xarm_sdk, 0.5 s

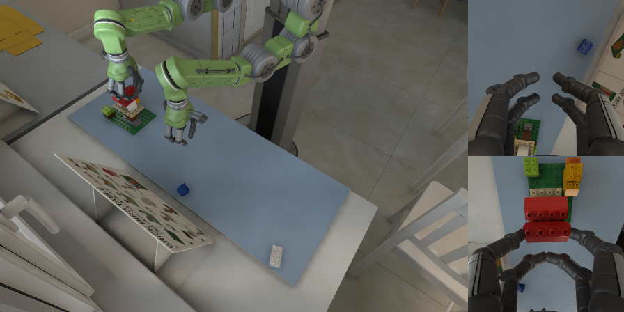R 604 -13 183, 0 -1 -100, -92 -39 1, 56, tips 18 -34 146, 18 38 146, -18 5 139, -18 -5 139. L 531 230 161, -1 0 -100, 86 52 -1, 19, tips 18 17 146, 18 -17 147, -18 -17 147, -18 17 147. Base. Camera 768 812 919, -36 -46 -81, -83 55 6
right.set_servo_cartesian([604.4, -13.3, 182.8, 179.6, -0.7, -67.2])
right.set_gripper_position(380)
right.move_thumb(18.5, -34.3, 146.1)
right.move_index(18.4, 38.1, 146.4)
right.move_middle(-18.4, 5.2, 138.9)
right.move_ring(-18.4, -5.0, 139.1)
left.set_servo_cartesian([531.3, 230.0, 161.0, -179.5, 0.0, 121.0])
left.set_gripper_position(125)
left.move_thumb(18.4, 17.3, 146.4)
left.move_index(18.4, -17.3, 146.6)
left.move_middle(-18.4, -17.2, 146.6)
left.move_ring(-18.4, 17.0, 146.6)
base.move(0.0, 0.0, 0.0)

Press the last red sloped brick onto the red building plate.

right.set_servo_cartesian([605.6, -15.3, 167.9, 179.7, -0.7, -67.2])
right.set_gripper_position(283)
right.move_thumb(18.5, 2.8, 132.3)
right.move_index(18.4, -15.0, 123.5)
right.move_middle(-18.4, -12.8, 128.2)
right.move_ring(-18.4, 12.9, 128.9)
left.set_servo_cartesian([531.3, 230.0, 160.9, -179.5, 0.0, 121.0])
left.set_gripper_position(126)
left.move_thumb(18.4, 17.2, 146.2)
left.move_index(18.4, -17.7, 146.1)
left.move_middle(-18.4, -17.7, 146.2)
left.move_ring(-18.4, 17.3, 146.1)
